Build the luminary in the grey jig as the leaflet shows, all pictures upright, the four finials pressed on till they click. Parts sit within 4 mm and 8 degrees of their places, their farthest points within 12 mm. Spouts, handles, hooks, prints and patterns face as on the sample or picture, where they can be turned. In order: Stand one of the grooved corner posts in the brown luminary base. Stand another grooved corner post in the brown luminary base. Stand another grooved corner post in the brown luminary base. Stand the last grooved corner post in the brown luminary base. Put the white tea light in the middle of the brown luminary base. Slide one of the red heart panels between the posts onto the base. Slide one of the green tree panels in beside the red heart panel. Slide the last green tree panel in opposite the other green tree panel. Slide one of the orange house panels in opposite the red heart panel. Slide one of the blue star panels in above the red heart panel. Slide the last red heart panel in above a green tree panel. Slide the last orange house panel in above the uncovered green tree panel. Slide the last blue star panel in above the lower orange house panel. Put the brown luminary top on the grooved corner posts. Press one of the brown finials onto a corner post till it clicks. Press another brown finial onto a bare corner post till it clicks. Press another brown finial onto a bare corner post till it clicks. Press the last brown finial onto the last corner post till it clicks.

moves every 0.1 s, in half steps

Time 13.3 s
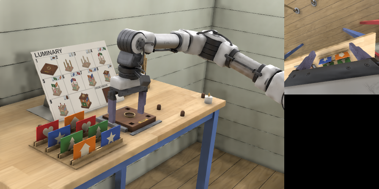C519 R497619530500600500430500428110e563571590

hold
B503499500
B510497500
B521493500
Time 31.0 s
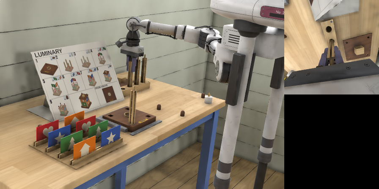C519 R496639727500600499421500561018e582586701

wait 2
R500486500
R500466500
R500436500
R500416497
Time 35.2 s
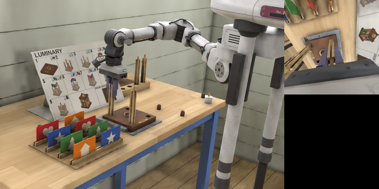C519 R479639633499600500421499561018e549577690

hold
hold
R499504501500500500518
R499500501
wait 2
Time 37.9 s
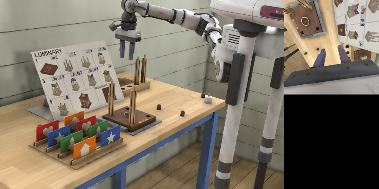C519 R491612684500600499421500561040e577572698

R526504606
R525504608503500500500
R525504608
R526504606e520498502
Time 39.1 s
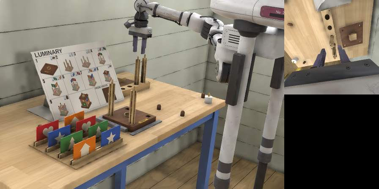C519 R504618737500600500421500561040e585575699

R499508501
hold
hold
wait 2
R500510500
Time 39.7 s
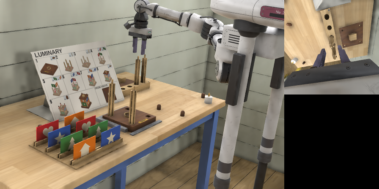C519 R504619738500600500421500561040e585576700

R500524500
R500546500
R500564500
R500572500
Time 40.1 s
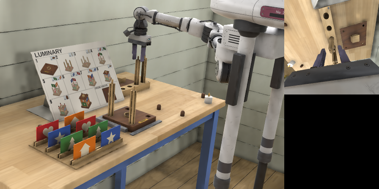C519 R504627737500600500421500561040e586580701

R500568500
R501550501
R500532500
R500514500
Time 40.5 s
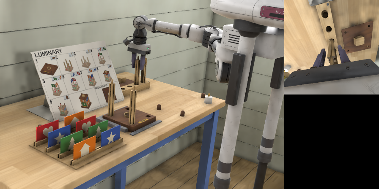C519 R504639737500600500421500561040e587585701

hold
hold
R500500500499500501460
hold
hold
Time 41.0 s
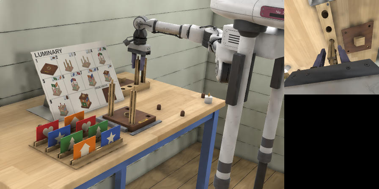C519 R504639737499600499421500561040e587586702

hold
hold
hold
hold
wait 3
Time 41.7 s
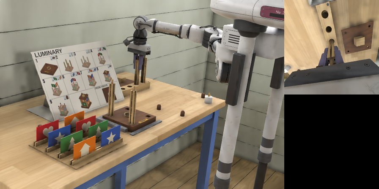C519 R504639737499600499421500561018e587586702

R500486500
R500468500
R500440500
R500420497
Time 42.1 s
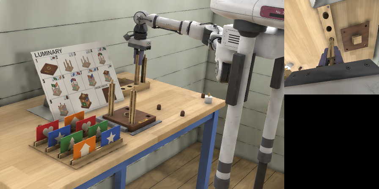C519 R504630738499600499421500561018e587583701

R501416493
R503430481
R507460453
R511488427
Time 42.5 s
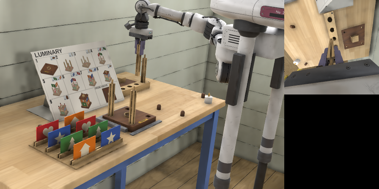C519 R505618731499600500421499561018e588575700

R513504407
R515508396
R516508391
R516508391
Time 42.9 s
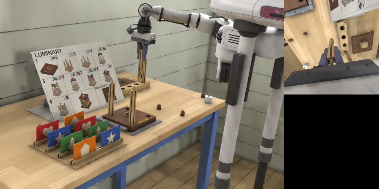C519 R508620709499600500421499561018e597574699

R516508391499500499500
R515508393
R514510392
R515510390
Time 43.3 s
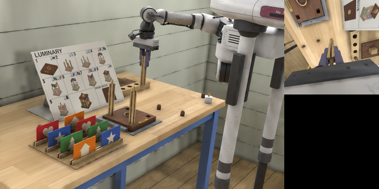C519 R511621686499600500421499561018e600573699

R516508391
R516508391
R516510391
R514508392
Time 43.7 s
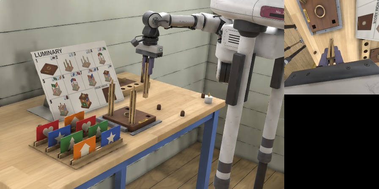C519 R515623664499600500421499561018e599570698

R514508392
R515510393499498499500
R514514406
R511518424
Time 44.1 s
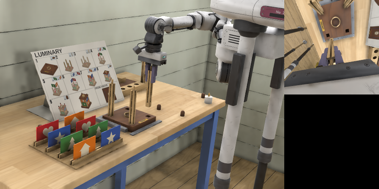C519 R517625645500600500420500560018e591566697

R507526453
R502528477
R500518494
hold
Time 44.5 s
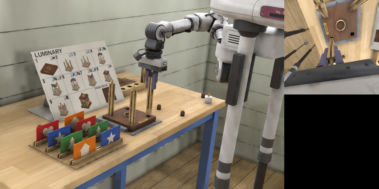C519 R518630638500600500420500560018e587566697

hold
hold
R499508499
R497516500500502500500
R497518500
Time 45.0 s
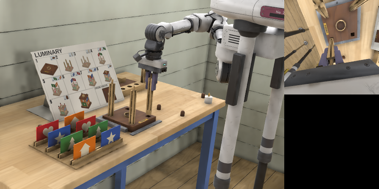C519 R518632638500600500421500561018e586567697

R499516501
R500514500
R500516500
R500520500
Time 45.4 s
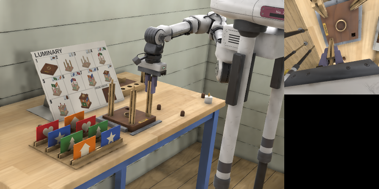C519 R518635638500600500421500561018e586568698

R500524500
R500526500
R500524500
R500516500
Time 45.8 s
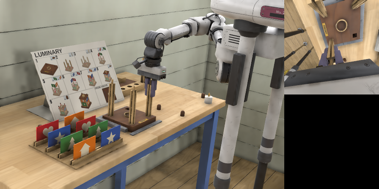C519 R518638638500600500421500561018e585570698

hold
hold
R500506500500500500518
R500502500
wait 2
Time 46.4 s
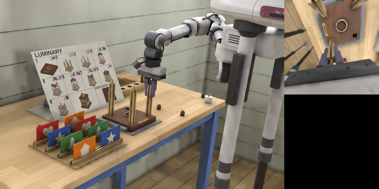C519 R518638638500600500421500561018e585570698

hold
R500500500
hold
hold
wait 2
